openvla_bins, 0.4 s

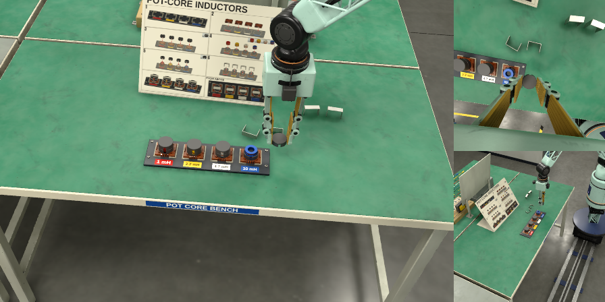R 143 -45 1365, -2 69 72, 100 2 1, 40. Base. Camera 1065, 5 -68 -73

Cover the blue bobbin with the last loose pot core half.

81 132 135 128 134 135 39 128 128 128
